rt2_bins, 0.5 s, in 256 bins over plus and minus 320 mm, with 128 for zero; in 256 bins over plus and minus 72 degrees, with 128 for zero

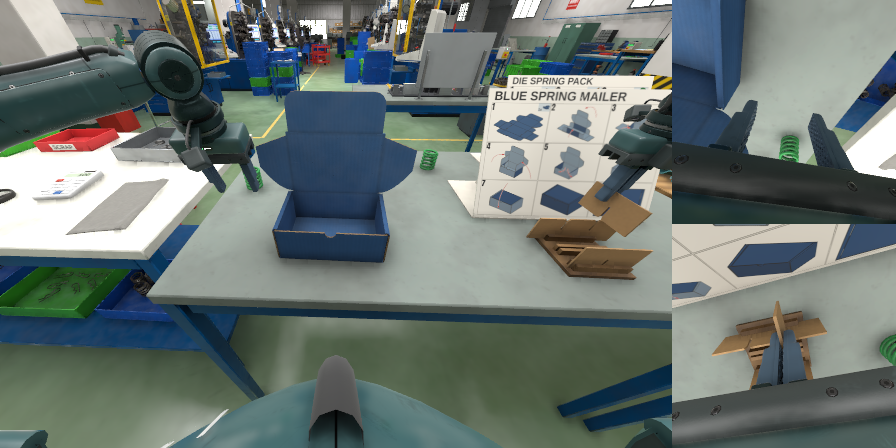R 499 -550 113, 1 1 -100, -6 -100 -1, 2. L 509 198 129, 28 -3 -96, 1 100 -3, 58. Base. Head 0 40. Camera 114 0 361, 76 0 -65, 0 -100 0

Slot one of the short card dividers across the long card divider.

0 128 129 125 128 128 128 255 128 128 128 128 128 128 120 128 128 128 128 128
